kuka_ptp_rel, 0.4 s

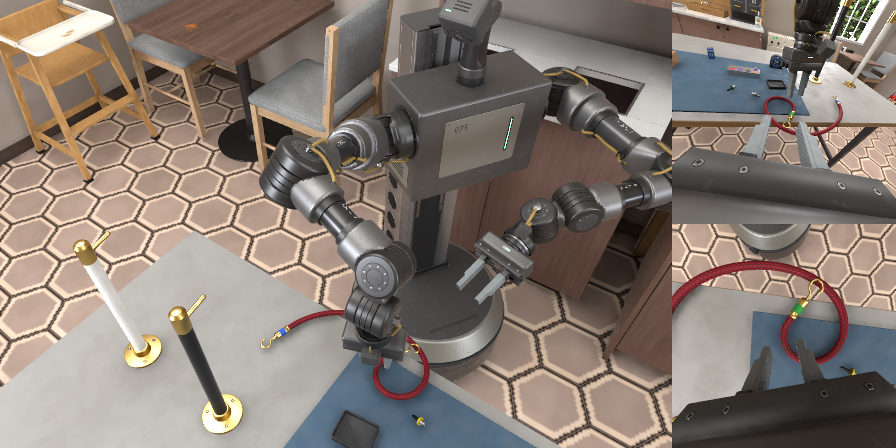R joints -50 136 38 89 -71 36 163, 514 -444 60, -10 9 -99, 59 80 1, 34. L joints 89 6 -91 108 -20 -29 -81, 479 -223 128, 30 -90 -31, -95 -31 0, 36. Torso joints 544. Camera 980 -665 969, -66 22 -72, 35 94 -4

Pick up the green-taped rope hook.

R: PTP_REL {A1 12.04, A2 -5.55, A3 -5.62, A4 7.74, A5 1.65, A6 -2.92, A7 -30.57}
L: PTP_REL {A1 -1.28, A2 -4.20, A3 -0.49, A4 -9.62, A5 1.73, A6 10.29, A7 -4.97}
